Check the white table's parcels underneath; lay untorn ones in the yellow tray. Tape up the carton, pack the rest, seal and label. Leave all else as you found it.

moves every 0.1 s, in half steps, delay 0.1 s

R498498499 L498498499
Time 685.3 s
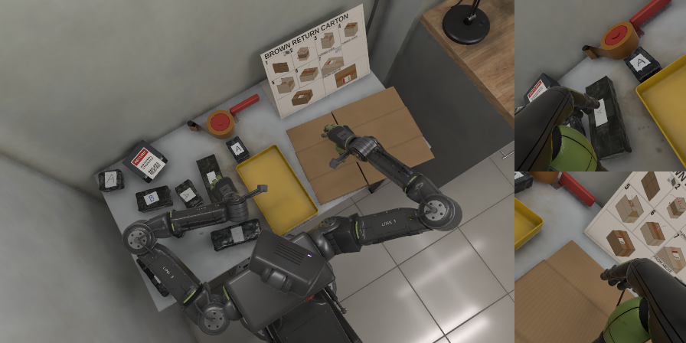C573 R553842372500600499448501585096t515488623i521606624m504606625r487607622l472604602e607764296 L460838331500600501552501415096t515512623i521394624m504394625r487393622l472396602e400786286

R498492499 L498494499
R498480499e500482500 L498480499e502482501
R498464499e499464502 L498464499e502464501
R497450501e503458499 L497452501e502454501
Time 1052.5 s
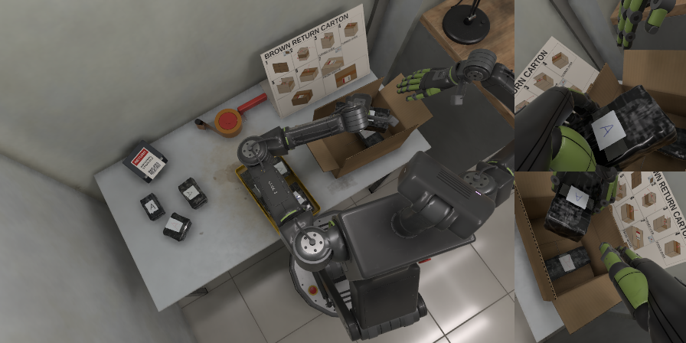C573 R622790389526596486416529546030t555604574i527643597m504653602r483645597l460623585e690768352 L571800383514599497477500403064t515495624i521416625m504416625r487416622l473414610e486771341

hold
hold
L498498496
hold
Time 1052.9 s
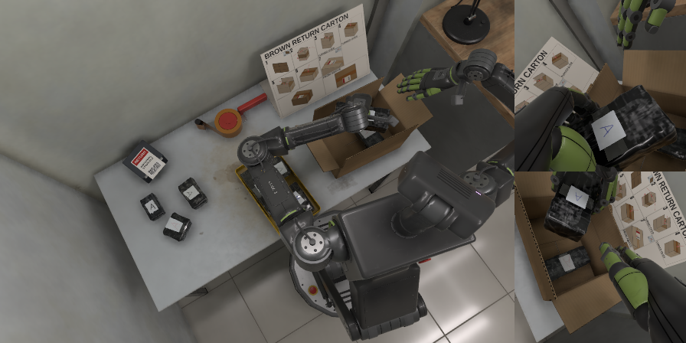C573 R623790389525596486416529546030t555604574i527643597m504653602r483645597l460623585e690768352 L571801383514599497477500403064t515495624i521416625m504416625r487416622l473414610e486771341

hold
hold
L499518495e501504498
L500540493499506502500
L500544496499524502500
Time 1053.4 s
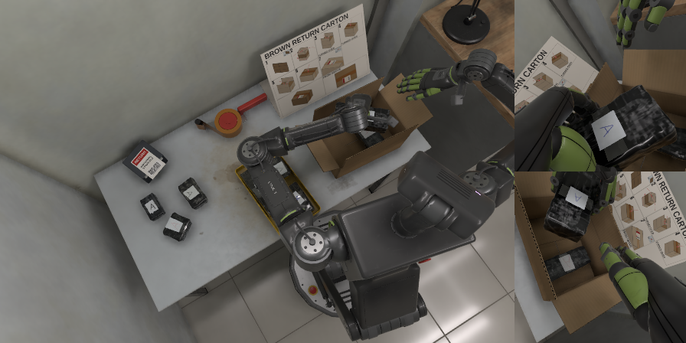C573 R623790389525596486416529546030t555604574i527643597m504653602r483645597l460623585e690768352 L571802383514599497477500403064t515495624i521416625m504416625r487416622l473414610e485771341

L499536497499540502500
L499526497496552502500
L499520497495558504500l499500500
L499516497496560502500
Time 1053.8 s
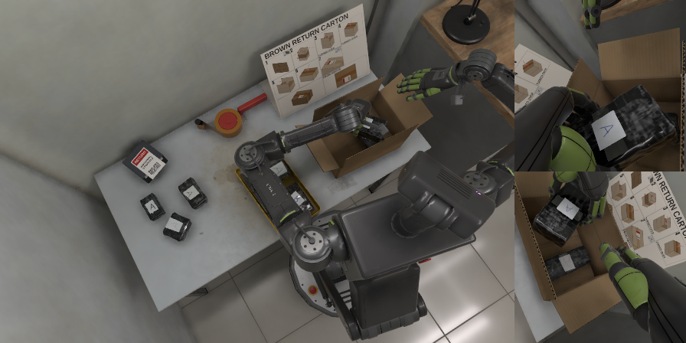C573 R623790389526596486416529546030t555604574i527643597m504653602r483645597l460623585e690768352 L571811383510599491451497413064t515495624i521416625m504416625r487416622l473414610e483775339

L499516497496562502500
L498520496494558506500
L494530494492550509500
L489556491491532511500
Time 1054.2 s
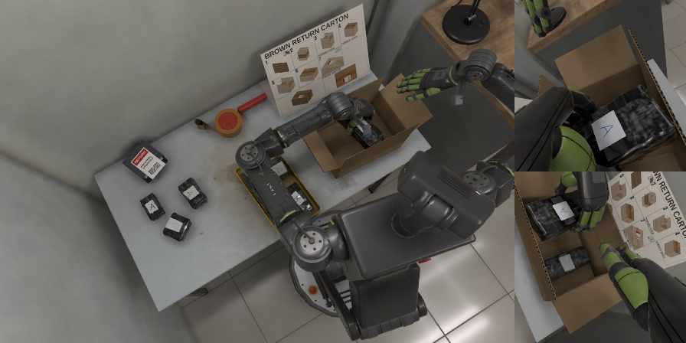C573 R623790389526596486416529546030t555604574i527643597m504653602r483645597l460623585e690768352 L571816382501599484418492443064t515495624i521416625m504416625r487416622l472413610e485775340

L487582490494514510500
L491594492498504508500e513536494
L496596495e512540491
L498594496e514546488
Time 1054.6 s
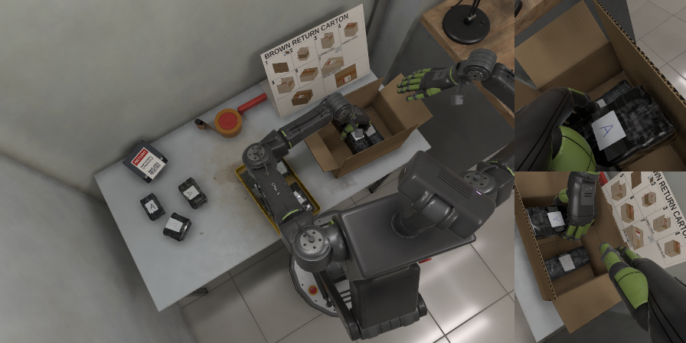C573 R623790389526596486416529546030t555604574i527643597m504653602r483645597l460623585e690768352 L569833381491597480411483457064t515495624i521416625m504416625r487416622l472413610e488781340

L498592496e517546487
L499578497e516538489
L499564497r501506499l501501500e517532491
L499544497e513522494
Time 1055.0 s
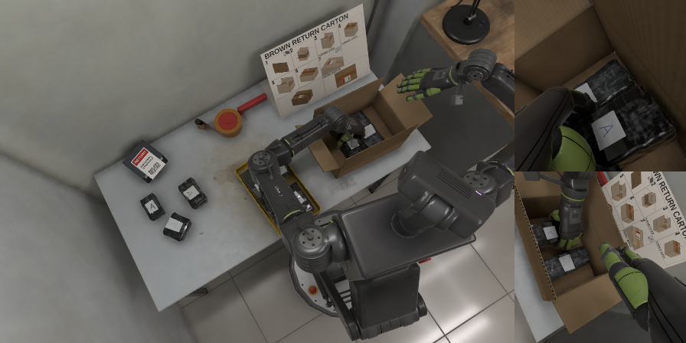C573 R623790389526596486416529546030t555604574i527643597m504653602r483645597l460623585e690768352 L569853381490597480412482457064t515495624i521416625m504416625r487416622l472413610e491791337

L499528497
L499512497
hold
hold
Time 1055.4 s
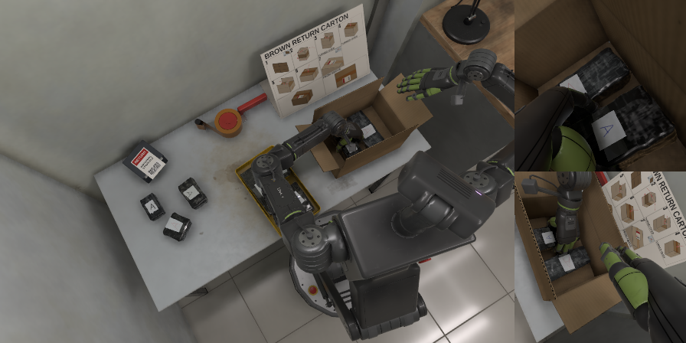C573 R623790389526596486416529546030t555604574i527643597m504653602r483645597l460623585e690768352 L569861381490597480412482457064t515495624i521416625m504416625r488416622l473414609e493794336

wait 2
L498498499t500481499i499510499m500506499r500503500
Lt500499500i500501500m500501500r500501500
Lt500502500i500498500m500498500r500498500l500498500
Lt500504500i500496500m500496500r500495500l501499500
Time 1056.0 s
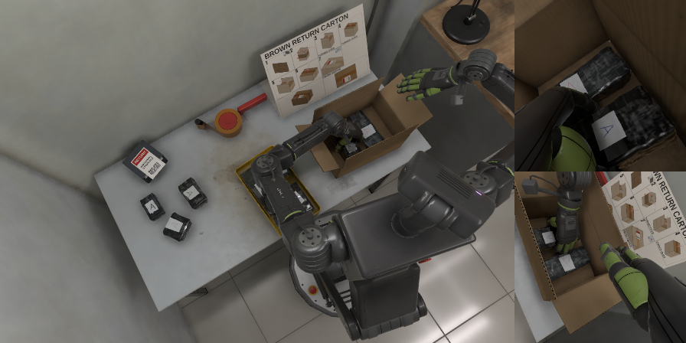C573 R623790389526596486416529546030t555604574i527643597m504653602r483645597l460623585e690768352 L568861381490598480412482457067t515497624i521415625m504415625r488416622l473414610e493794336

Lt500508500i500488500m500488500r500488500l500491497
L499496497t500511500i500487500m500484500r500487500l499489496
Lt500507500m500484499r500490500
Lt500501500i500497500m500489499
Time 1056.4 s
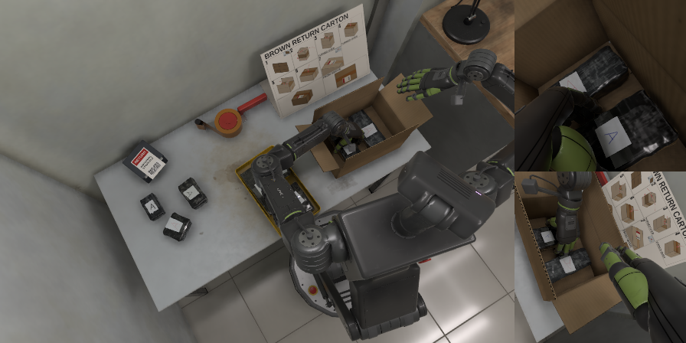C573 R623790389526596486416529546030t555604574i527643597m504653602r483645597l460623585e690768352 L569861381490598480412483457090t515507624i521402626m504402626r487403622l472403606e493794336

L499488497t500497500r500499500
L499468497m500498499
L498440499m500501500
L498412499m500505501
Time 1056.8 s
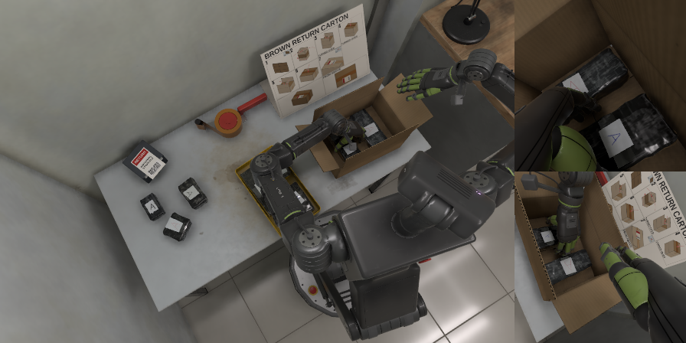C573 R623790389525596486416529546030t555604574i527643597m504653602r483645597l460623585e690768352 L569856381490598480412482457092t515505624i521401626m504395624r487401622l472401605e492793336

L498392499m500506501
L499386497e486442520
L499386497e489438519
L498386499e494442518
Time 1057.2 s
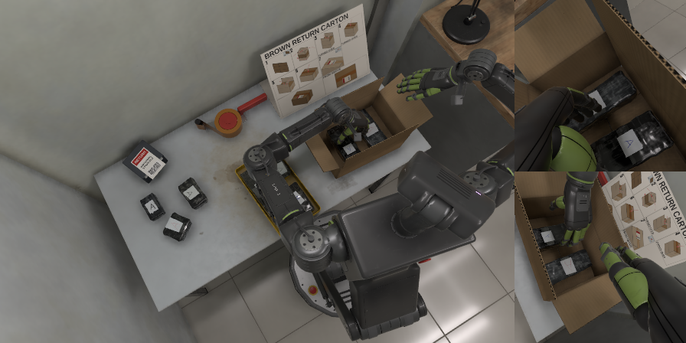C573 R623790389526596486416529546030t555604574i527643597m504653602r483645597l460623585e690768352 L569833381490598481412483457089t515505624i521401626m504400625r487401622l472401605e488783339

L497388498e496446514
L497390498e497444512
L482406494500490500500
L460434488500476500500
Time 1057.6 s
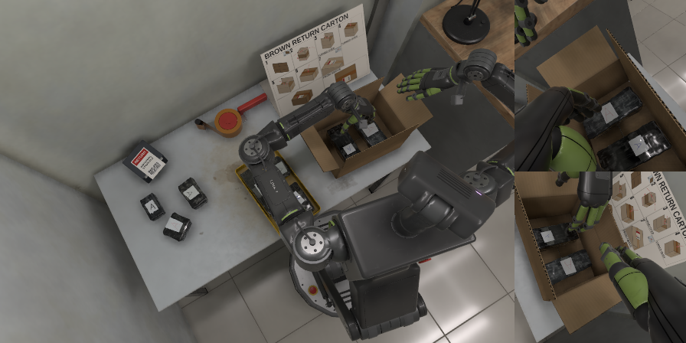C573 R623790389525596486416529546030t555604574i527643597m504653602r483645597l460623585e690768352 L568809381491598481412483456089t515505624i521401626m504401625r487401622l472401605e487770342

L437462481502462501500
L416482476503452502500
L407494473503446502500
L407498473502444504500
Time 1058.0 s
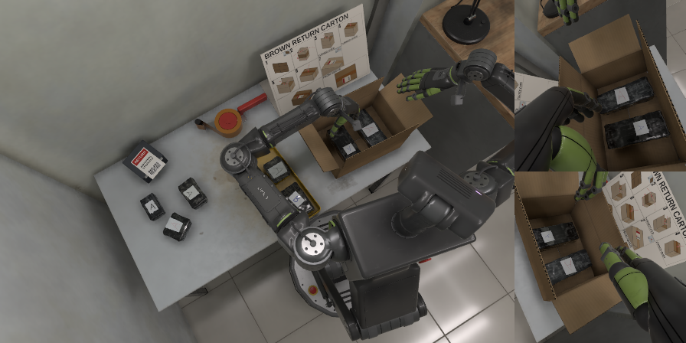C573 R622790389525596486416529546030t555604574i527643597m504653602r483645597l460623585e690768352 L553802377496598481430484430089t515505624i521401626m504401625r487401622l472401605e474765335

L409500474502444504500
L409500474504444505500e443486436
L407498473504442505500
L407498473503442502500
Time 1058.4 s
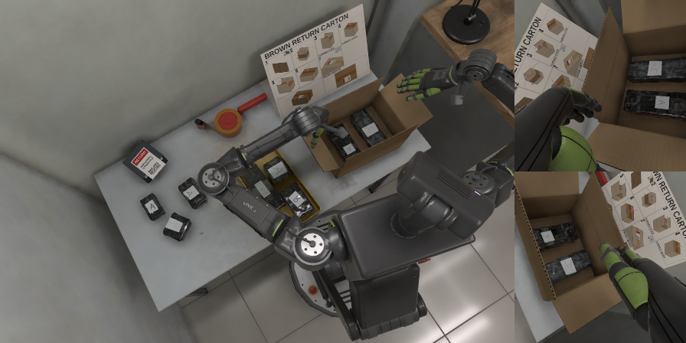C573 R623790389525596486416529546030t555604574i527643597m504653602r483645597l460623585e690768352 L533803372502599483466485407089t515505624i521401626m504401625r487401622l472401605e459763320

L407502473503444502500
L407506473502444504500
L407508473502444504500
L410512472505444503500
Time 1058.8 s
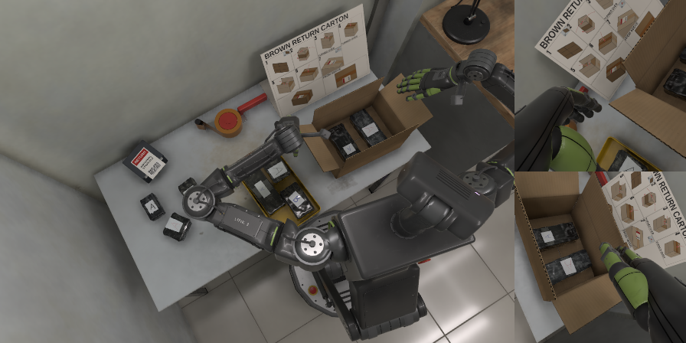C573 R622790389525596486416529546030t555604574i527643597m504653602r483645597l460623585e690768352 L513804366507599488509488401089t515505624i521401626m504401625r487401622l472401605e450762305

L410514472504444505500
L409514474502444504500e484494444
L409514474502444504500
L410514472504444505500
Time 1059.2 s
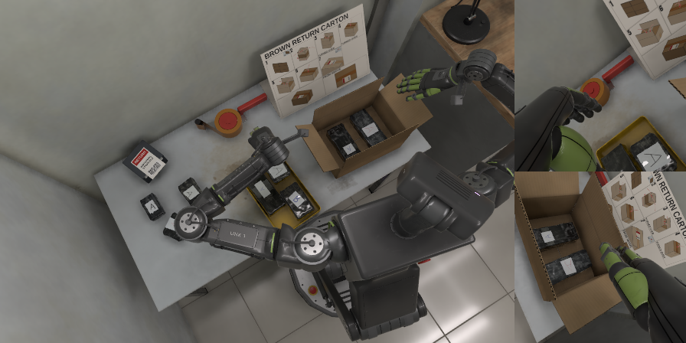C573 R622790389526596486416529546030t555604574i527643597m504653602r483645597l460623585e690768352 L493807361509599495550491414089t515505624i521401626m504401625r487401622l472401605e445762290

L410516472504444505500
L409516474505444503500
L409520474505444503500
L410528472502444504500
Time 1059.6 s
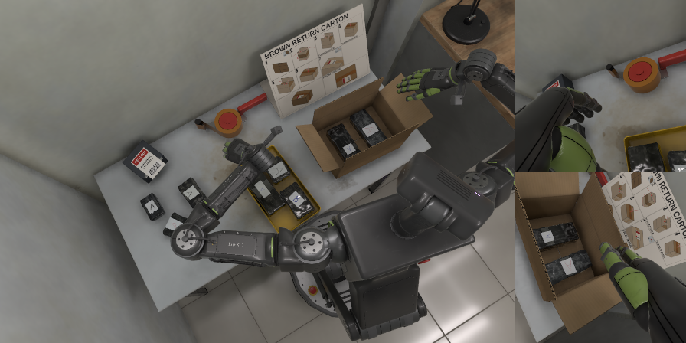C573 R622790389526596486416529546030t555604574i527643597m504653602r483645597l460623585e690768352 L472811355508600502582495443089t515505624i521401626m504401625r487401622l472401605e443762279

L411538473502444504500
L411546473504444505500
L411550473504444505500e499502486
L410552472505444503500
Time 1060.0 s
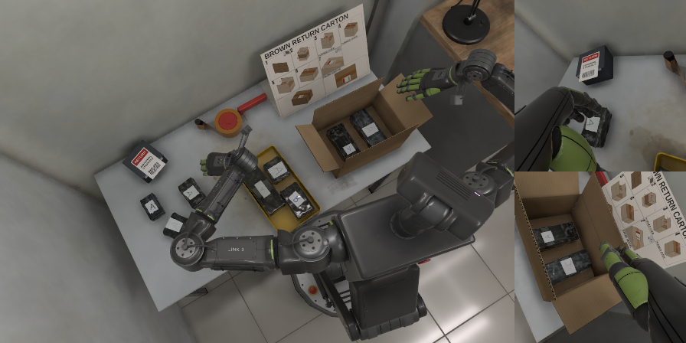C573 R622790389526596486416529546030t555604574i527643597m504653602r483645597l460623585e690768352 L452820350504600507598498482089t515505624i521401626m504401625r487401622l472401605e443764273

L410550475505444503500
L411552473502444504500
L413550474504444505500
L415552475504444505500
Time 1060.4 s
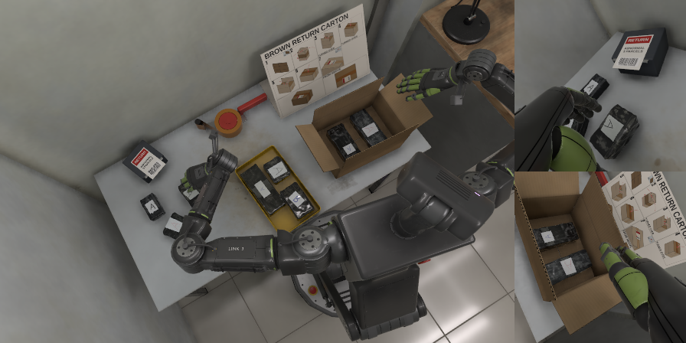C573 R622790389526596486416529546030t555604574i527643597m504653602r483645597l460623585e690768352 L432832344498599510597499525089t515505624i521401626m504401625r487401622l472401605e443765272

L427554478502452504500
L447558483503466502500
L471554490503480502500
L489544496
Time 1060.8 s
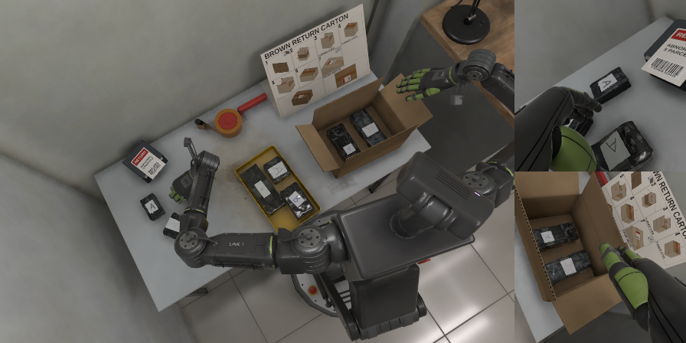C573 R622790389526596486416529546030t555604574i527643597m504653602r483645597l460623585e690768352 L417845340493599512584499554089t515505624i521401626m504401625r487401622l472401605e444770276

L499526497
L501508498
L503500499
hold
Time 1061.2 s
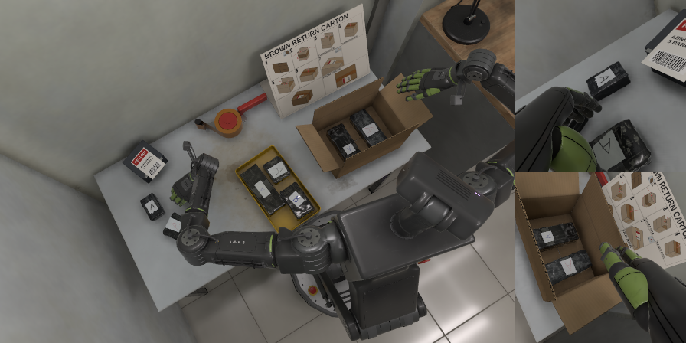C573 R622790389526596486416529546030t555604574i527643597m504653602r483645597l460623585e690768352 L417850340492599512583500556089t515505624i521401626m504401625r487401622l472401605e445773278

hold
hold
hold
L503496499
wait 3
L505514499500494500500e502502513
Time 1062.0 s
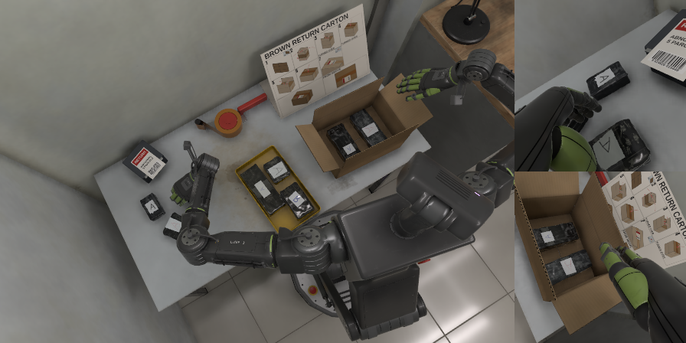C573 R622790389526596486416529546030t555604574i527643597m504653602r483645597l460623585e690768352 L417850340492599512583500556089t515505624i521401626m504401625r487401622l472401605e445773278

L510532499500490500500
L508542498500492500500
L505546499
L501542498
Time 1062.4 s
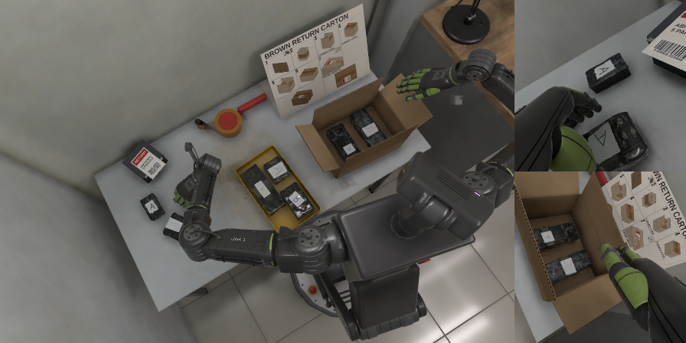C573 R622790389526596486416529546030t555604574i527643597m504653602r483645597l460623585e690768352 L418856340492599511580500560089t515505624i521401626m504401625r487401622l472401605e446775281

L501534498
L502518497
hold
L501498498
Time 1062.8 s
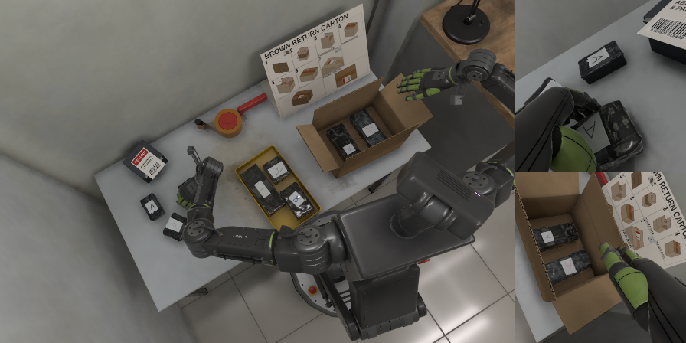C573 R622790389526596486416529546030t555604574i527643597m504653602r483645597l460623585e690768352 L418864340492599511580500560089t515505624i521401626m504401625r487401622l472401605e447779284

hold
Lt500494500i500504500m500505500r500504500l500504502
hold
Lt500494500i500504500m500505500r500504500l500504502
Lt500494500i500504500m500505500r500504500l501504502
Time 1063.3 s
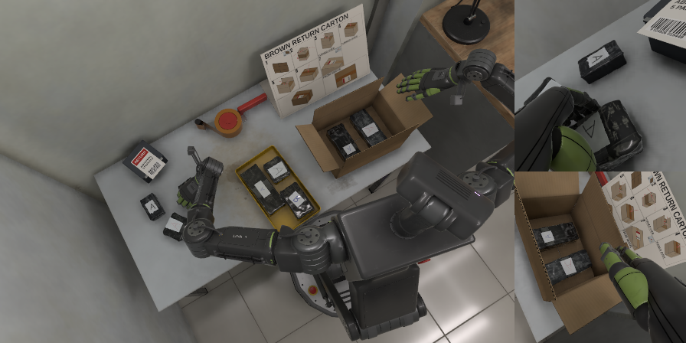C573 R622790389526596486416529546030t555604574i527643597m504653602r483645597l460623585e690768352 L418864340492599511580500560080t515500624i521405626m504405625r487404622l472405607e447779284

Lt500494500i500504500m500505500r500504500l501504502
Lt500494500i500504500m500505500r500504500l500504501
Lt500495500i500504500m500505500r500504500l500504501
Lt500495500i500504500m500505500r500504500l500498499
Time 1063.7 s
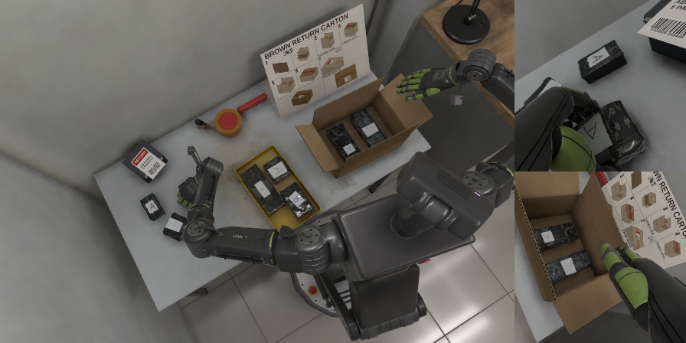C573 R622790389526596486416529546030t555604574i527643597m504653602r483645597l460623585e690768352 L418864340492599511580500560068t515493624i521410626m504411625r488409622l473411609e447779284

Lt499500500i500504500m500505500r500504500
Li500504500m500505500r500505500
Li500504500m499500500r500505500l499496499
Li500504500m500499500r500505500
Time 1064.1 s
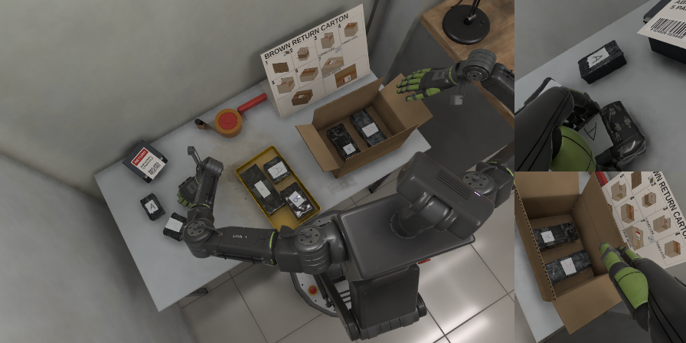C573 R622790389526596486416529546030t555604574i527643597m504653602r483645597l460623585e690768352 L418864340492599511580500560064t515494624i521414626m504416625r488415622l474411609e447779284

Lt500493500i500502500m500502500r500505500l499499500
Lt501478498i500508499m500506499
Lt502465495i499515499m500510499
Lt502462493i499518498m500510498r500505499l500502501
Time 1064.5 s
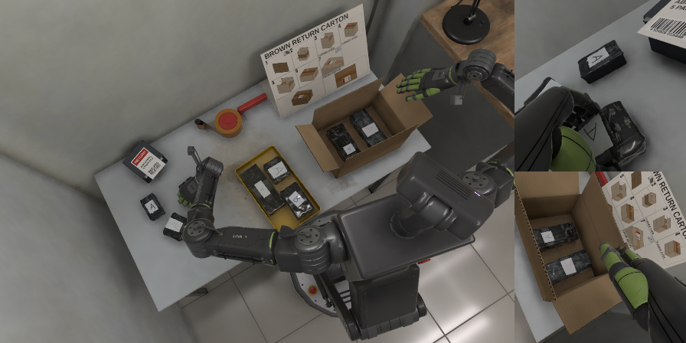C573 R622790389526596486416529546030t555604574i527643597m504653602r483645597l460623585e690768352 L419864340492599511580500560061t515492624i521416625m504416625r487417622l472410609e447779284

L501494498t502462492i499520498m500512498
L501480498i500521497m500513498
L500460500
L504434500500502500500t501463492
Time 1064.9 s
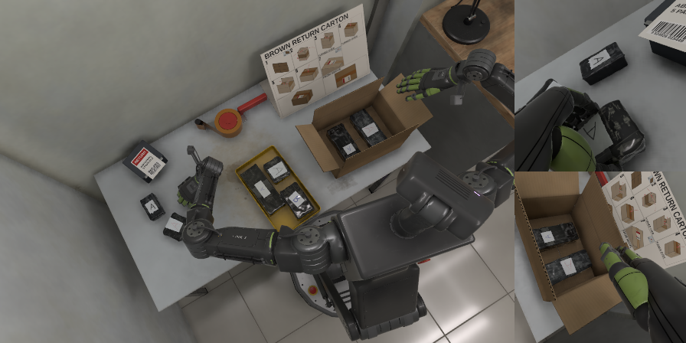C573 R622790389526596486416529546030t555604574i527643597m504653602r483645597l460623585e690768352 L419862340492599511580500560060t516491624i520415625m503416625r487417622l472411609e447779283

L514414504500508500500
L541412510500522500500
L566422518500536500500e491464481
L586432523500546500500
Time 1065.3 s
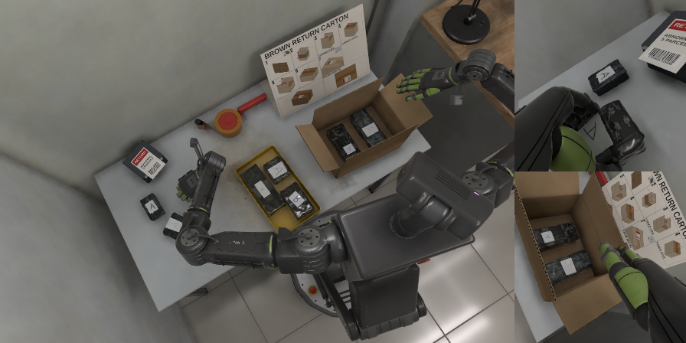C573 R622790389526596486416529546030t555604574i527643597m504653602r483645597l460623585e690768352 L425844342493599512587500550060t516491625i521415625m503416625r487417621l472411609e444772278

L598436527500554500500
L602436528498558499500t500463492m501512498
L604436529499558497500
L603436531501556498500
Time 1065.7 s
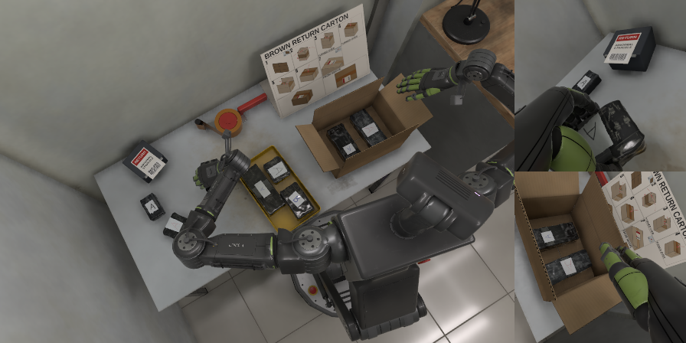C573 R622790389526596486416529546030t555604574i527643597m504653602r483645597l460623585e690768352 L446830348498599513599500511060t516491625i521416625m504416625r487417621l472411609e443767275

L603438531501556498500
L601440529501558498500
L601442529498558499500e500486532
L601448529500558500500
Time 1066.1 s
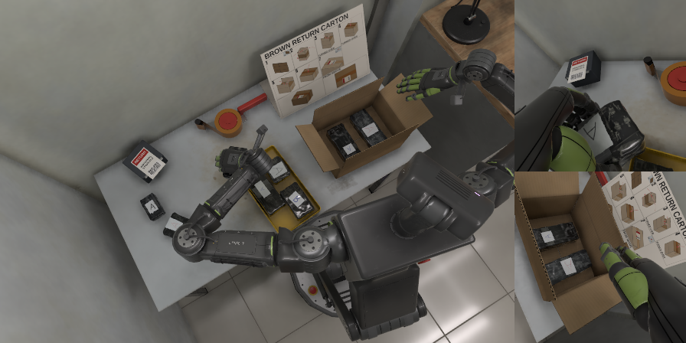C573 R622790389526596486416529546030t555604574i527643597m504653602r483645597l460623585e690768352 L469817355504599513595500468060t516491625i521416625m504416625r487417621l472411609e444766279

L601458529501556498500t499463492
L602468528499556497500
L602470528501558498500
L602474528501558498500e514494555
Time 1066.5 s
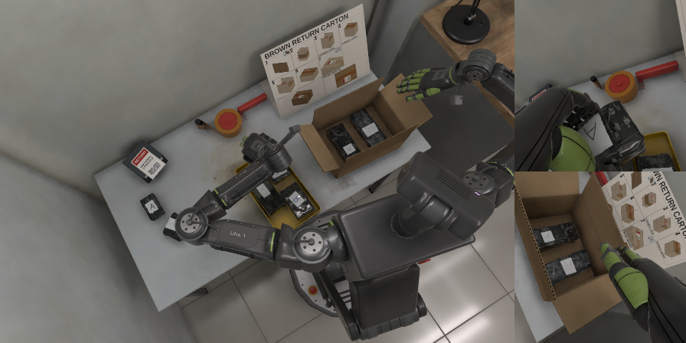C573 R622790389526596486416529546030t555604574i527643597m504653602r483645597l460623585e690768352 L491809362509599510572500431060t515491624i521416625m504416625r487417621l472411609e445765290

L601474529501556498500e518492560
L601472529500556500500e522496564
L601472529500556500500e529494568
L601474529501556498500e531492565
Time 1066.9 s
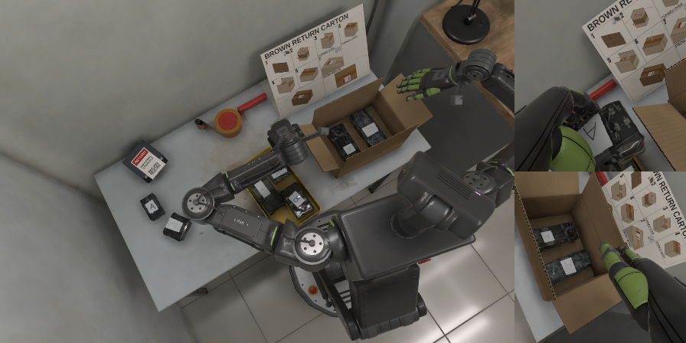C573 R622790389526596486416529546030t555604574i527643597m504653602r483645597l460623585e690767352 L514804369512599505536500407060t515491624i521416625m504416625r487417621l472411609e449764303

L601474529501558498500e533494562
L601480529501558498500e540494563
L601488529501556498500e546498564
L602496528501556498500e551502563
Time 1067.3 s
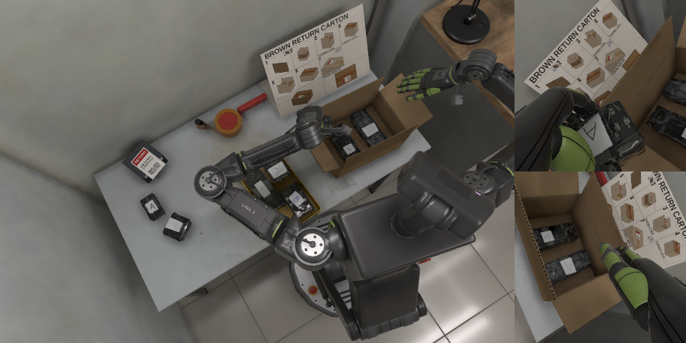C573 R623790389526596486416529546030t555604574i527643597m504653602r483645597l460623585e690767352 L537800376513599499493500400060t515491624i521416625m504416625r487417621l472411609e457762318

L602496528501556498500
L601500529501556498500
L601502529499556497500
L599500528499556497500
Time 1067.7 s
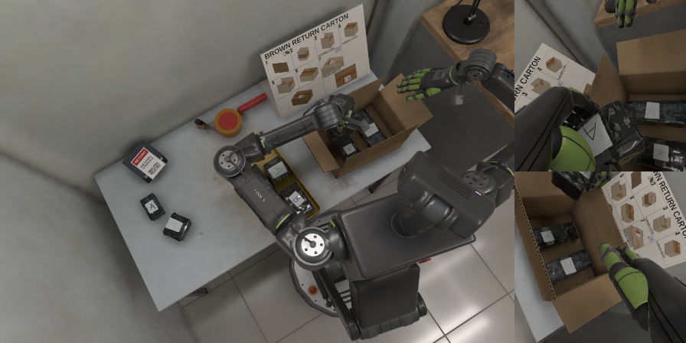C573 R623790389526596486416529546030t555604574i527643597m504653602r483645597l460623585e690767352 L560800383511599493451499413060t515491624i521416625m504416625r487417621l472411609e470762332

L599500528501556498500
L599500528501556498500
L596500526501552498500
L574500520501542498500
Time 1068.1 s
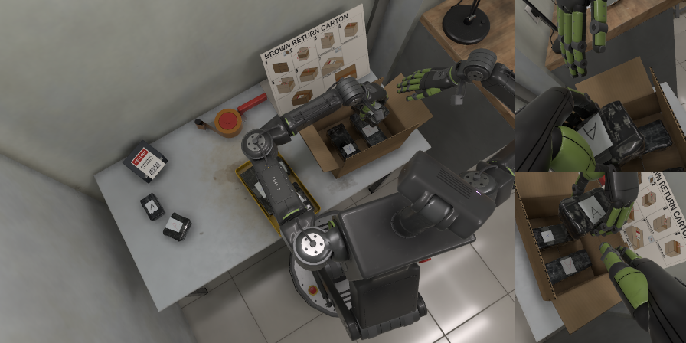C573 R623790389526596486416529546030t555604574i527643597m504653602r483645597l460623585e690767352 L582800389508599488419499441060t514491624i521416625m504416625r487417621l472411609e489764344

L548500512501528498500
L526496504502514497500e532496509
Ri504504496 Le511492504
Ri505507493
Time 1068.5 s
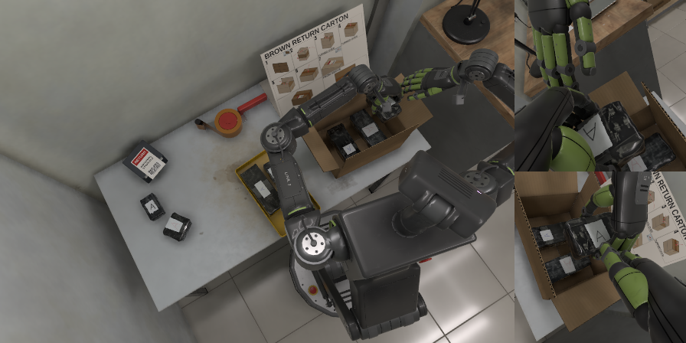C573 R623790390525596486416529547025t555604574i523636604m503653603r483645597l460623585e690767352 L591801393506599487410500456060t514491624i521416625m503417626r487417621l472411609e502765349

Ri505508492m502501499
Ri506509491 L506494494
Ri507510489m503502498 L506514494
Ri508511488 L504538493
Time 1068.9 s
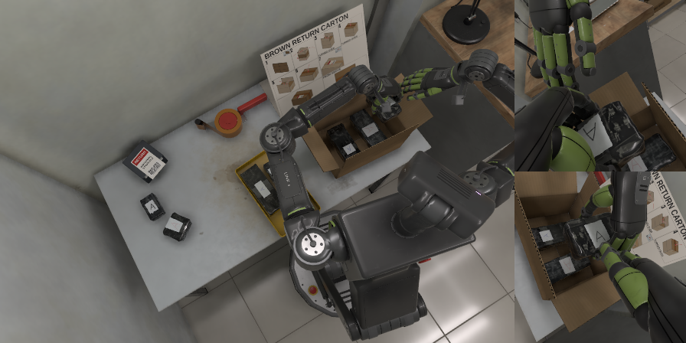C573 R623790390525596486417529547026t555604574i523636604m503652603r483645597l460623585e690767352 L591801393507599487411500455060t514491624i521416625m503417626r487417621l472411609e502765349

Ri508512487 L500564493
L500582493501502503500
Ri503508489m499499500 L499590495
Ri498502497 L496590495
